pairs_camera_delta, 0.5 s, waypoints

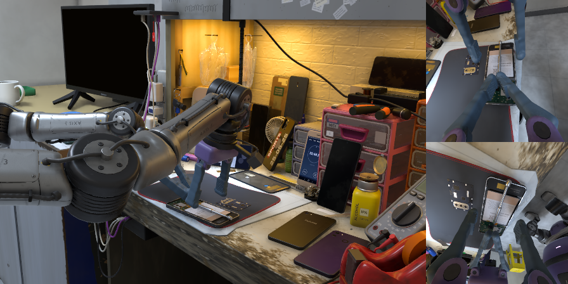R -11 107 910, -19 90 40, -67 18 -72, 72. L -55 107 949, 67 71 -22, -50 21 -84, 0. Camera 386, 2 -97 -26

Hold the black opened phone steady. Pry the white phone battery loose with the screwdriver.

R: position x=+0 y=+18 z=+4 rotation rx=-0.1 ry=+0.3 rz=+0.0 grip=-59 | L: position x=+1 y=+12 z=+4
